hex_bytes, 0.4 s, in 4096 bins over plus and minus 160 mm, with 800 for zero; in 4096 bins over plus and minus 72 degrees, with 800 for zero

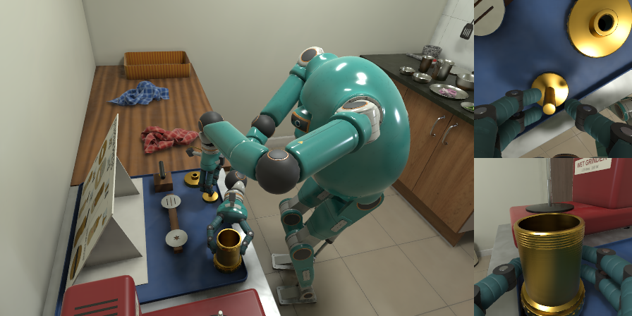R 20 680 519, -8 16 -98, -100 -1 8, 57, tips 0 -39 145, 12 35 146, -12 35 146. L -40 678 761, 2 100 1, 37 -1 93, 25, tips 0 22 146, 12 -21 146, -12 -20 146. Camera 737, 4 59 80, 100 -7 0

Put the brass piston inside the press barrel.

800800800800800800AA8800800800800800800800800800800800800800800800E128007C37FD8008387FF8008457FF
